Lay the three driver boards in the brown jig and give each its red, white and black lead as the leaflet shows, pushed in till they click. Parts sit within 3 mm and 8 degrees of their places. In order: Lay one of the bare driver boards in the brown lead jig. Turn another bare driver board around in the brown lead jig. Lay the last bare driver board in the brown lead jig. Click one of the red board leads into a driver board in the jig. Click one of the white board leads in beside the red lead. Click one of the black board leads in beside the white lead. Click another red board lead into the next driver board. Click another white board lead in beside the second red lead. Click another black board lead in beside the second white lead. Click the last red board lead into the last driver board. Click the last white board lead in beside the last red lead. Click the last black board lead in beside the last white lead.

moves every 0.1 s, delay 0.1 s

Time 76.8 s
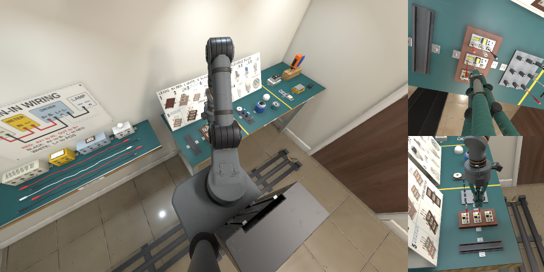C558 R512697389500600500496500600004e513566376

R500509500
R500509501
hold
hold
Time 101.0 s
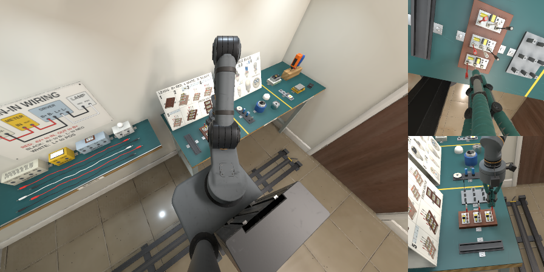C558 R519697378500600501496499600004e518564376

R500500501
R500499501
hold
R500499500
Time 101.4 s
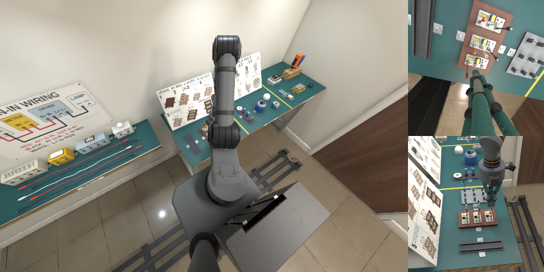C558 R519696378500600500496500600004e518564375

hold
hold
hold
hold
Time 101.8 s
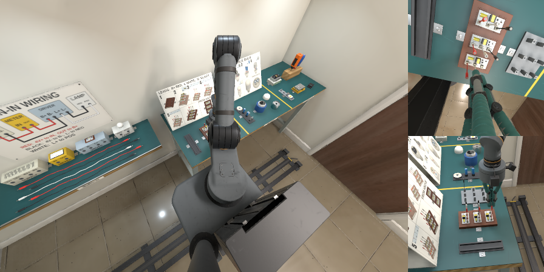C558 R519696378500600500496500600004e518564375

R500499500
hold
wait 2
R500501500
R500502500500500500510
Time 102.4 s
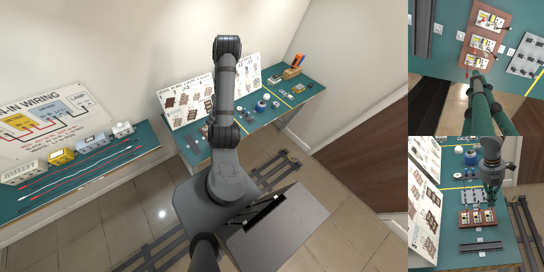C558 R519696378500600500496500600004e518563375

hold
R500501500
hold
hold
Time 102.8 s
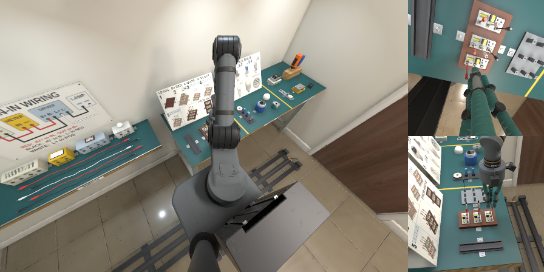C558 R519697378500600500496500600016e518564375

hold
R500488500
R501477502
R507473513
R515474526
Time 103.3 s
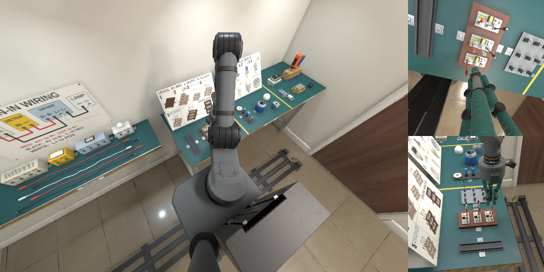C558 R519692378500600500496500600016e519559371

R521480537
R525487544
R526492547
R526496548
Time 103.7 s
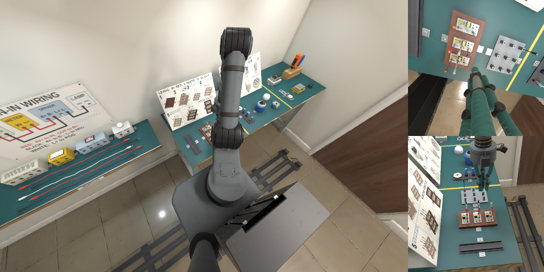C558 R527682393500600500496500600016e525556367

R526501547
R527506547
R525514545
R523522541
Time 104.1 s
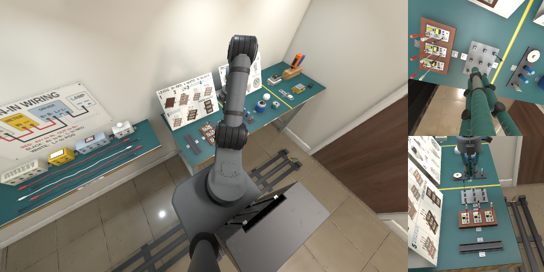C558 R539682413500600499496501600016e533565375

R516529528502500500500
R509532516
R504525508
R501516503
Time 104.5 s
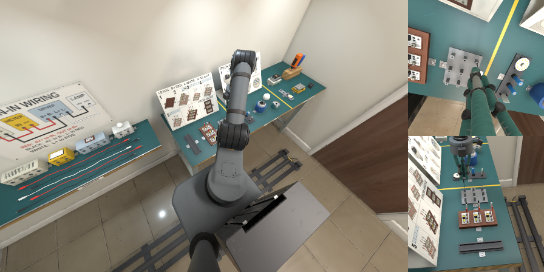C558 R546694426500600499496501600016e538581383

R500507501
hold
R500500500
hold
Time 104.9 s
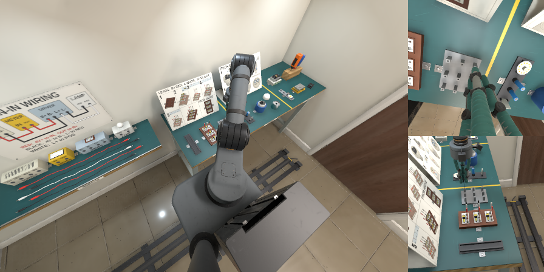C558 R547698427500600500496500600016e538584385

hold
hold
R500500500500500500484
hold
hold
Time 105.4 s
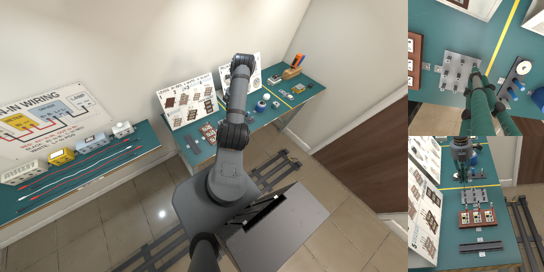C558 R547698427500600501496499600015e538584385

hold
hold
hold
hold
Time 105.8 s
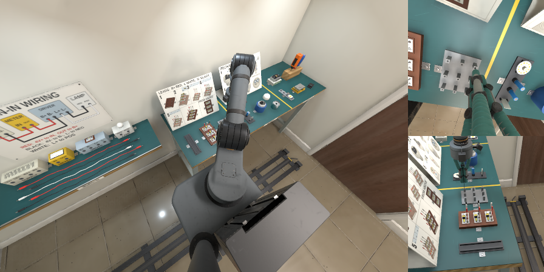C558 R547698427500600500496500600005e538584385

hold
R500496500
R500488500
R499481500
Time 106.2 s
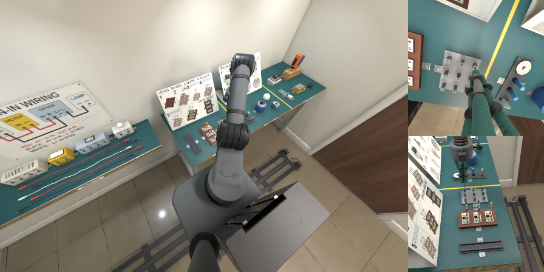C558 R547698426500600501496499600004e538583384

R500477500
R495481491
R488489476
R481495463
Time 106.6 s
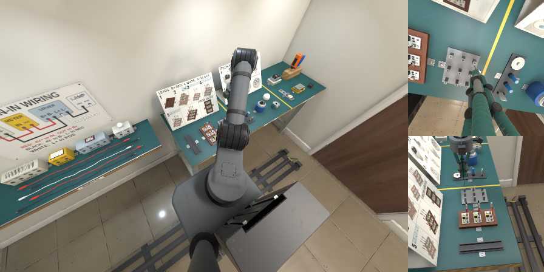C558 R546689425500600501496499600004e537576381

R478498456
R477500454
R477502453
R477504453
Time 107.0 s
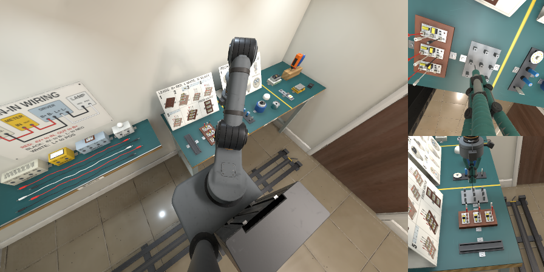C558 R537688407500600502496498600004e532564375

R477505452
R479505457
R482506464
R488506475
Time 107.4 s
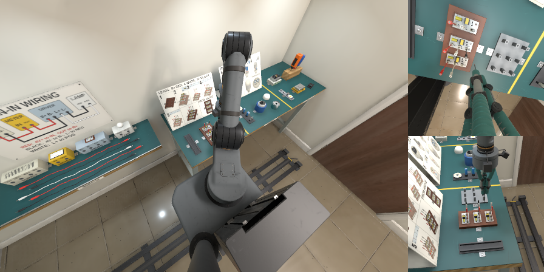C558 R527690387500600502496498600004e525559371

R495506489
R499505498
hold
hold
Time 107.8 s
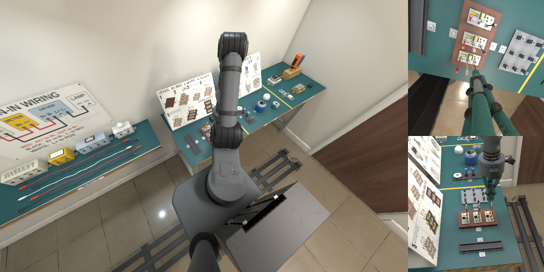C558 R523692381500600501496499600004e523560372

hold
R501501499
R502503499
R502505500
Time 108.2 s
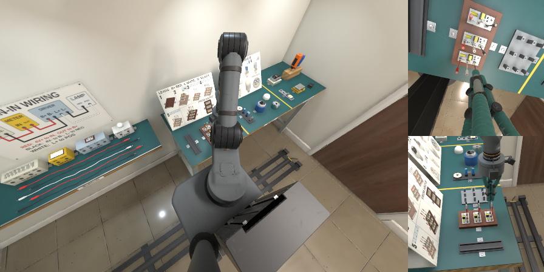C558 R523693381500600500496500600004e523561372

R501505500
R500506500
R499507500
R499512500
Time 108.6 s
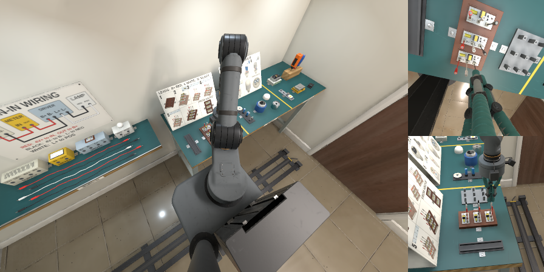C558 R524694381500600501496499600004e523562374

R500516500
R500515501
hold
R500504501
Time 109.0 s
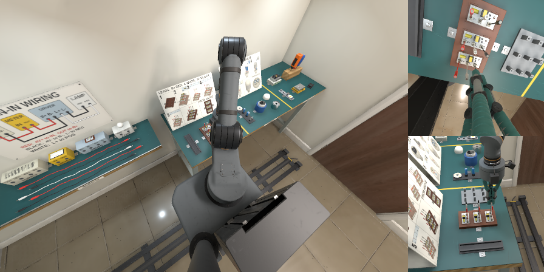C558 R524698380500600500496500600005e524565376

hold
hold
R500501501
R500499501
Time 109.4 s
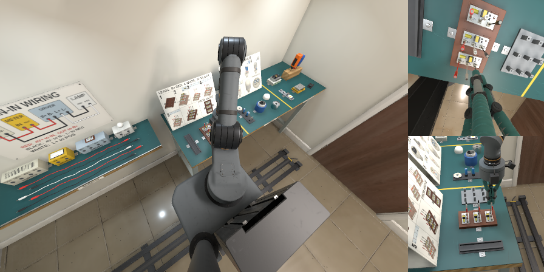C558 R524698381500600500496500600004e523565377

hold
R500499500
hold
R500499500
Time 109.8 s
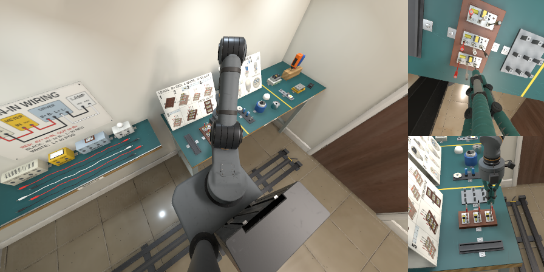C558 R524698380500600500496500600004e523565376

hold
hold
R500501500
R500501500500500500510
hold
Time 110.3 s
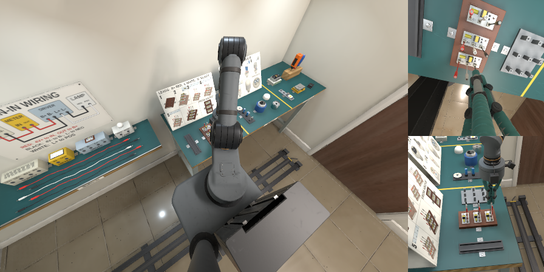C558 R524698380500600500496500600005e523565376

hold
hold
hold
hold
R500487500
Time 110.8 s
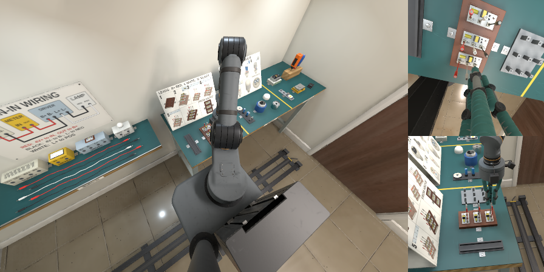C558 R524698380500600500496500600016e523565376

R500473500500500500540
R501466498500500500540
R502464497500500500540
R503464497500500500540
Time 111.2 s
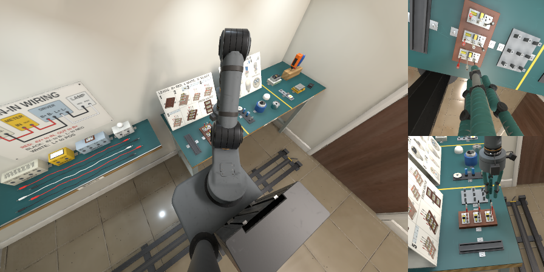C558 R524686380500600501496499600027e523556368

R503466496499500500540
R502472496
R502480497
R501490499
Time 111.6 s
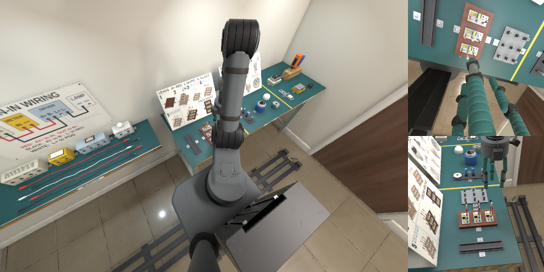C558 R525672379500600501496499600062e523546353

hold
R500500500
hold
hold
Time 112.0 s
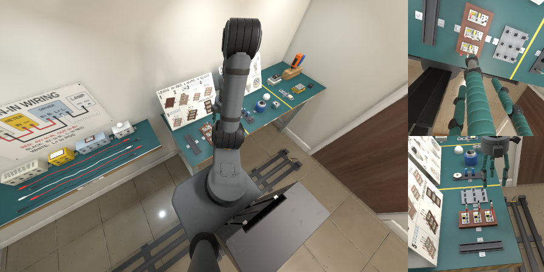C558 R525670378500600500496500600071e523544350

hold
hold
hold
hold
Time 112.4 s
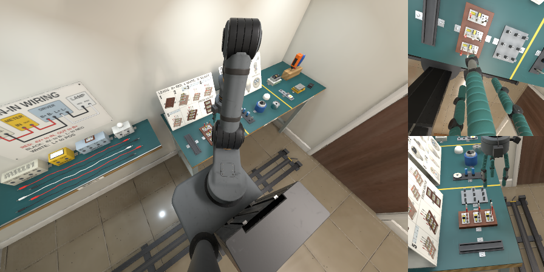C558 R525670378500600500496500600071e523544350

hold
hold
hold
hold
